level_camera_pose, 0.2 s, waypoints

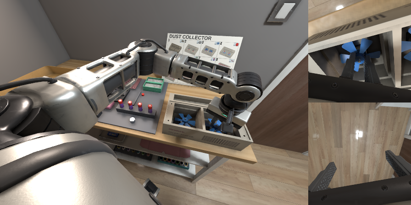R 598 136 -89, 0 100 0, -4 0 100, 110. L 254 364 244, 11 99 11, -72 0 70, 19. Base. Head 37 44. Camera 1226, 0 69 72, 100 0 0
R650534228500600500496500600110 L564591311511599511428500570019 B500500500 E500500

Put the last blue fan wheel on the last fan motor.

R649534228499600500495500600110 L564591311510599511428499570010 E497499
